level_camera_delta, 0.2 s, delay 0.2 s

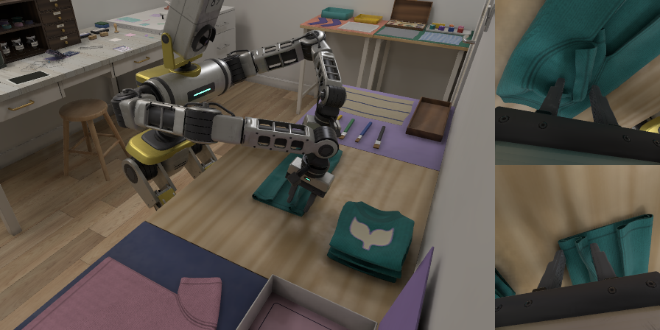R 145 633 757, -19 98 11, -84 -22 50, 40. L 217 627 1017, -20 97 11, -98 -19 -2, 41. Base. Camera 660, 0 56 83, 100 -1 0

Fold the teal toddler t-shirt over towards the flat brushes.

R489500506502500502500 L487500499501500502500 B500500500
